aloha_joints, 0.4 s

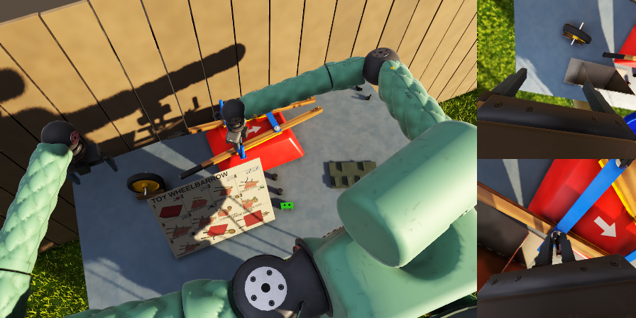R joints 79 17 -100 96 -103 78 -150, 705 112 167, 0 0 -100, 78 -63 0, 16. L joints 87 85 -85 111 90 -92 26, 628 601 403, 0 0 -100, 0 -100 0, 110. Torso joints 792. Base. Camera -5 283 1303, 49 -11 -87, -35 -93 -8
[1.513, 1.488, -1.475, 1.937, 1.573, -1.604, 0.448, 1.00, 1.373, 0.303, -1.745, 1.682, -1.794, 1.357, -2.612, 0.14, 0.792, 0.000, 0.000, 0.000]

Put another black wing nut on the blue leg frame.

[1.513, 1.488, -1.475, 1.936, 1.573, -1.604, 0.448, 1.00, 1.382, 0.297, -1.767, 1.673, -1.784, 1.339, -2.891, 0.00, 0.792, 0.000, 0.000, 0.000]
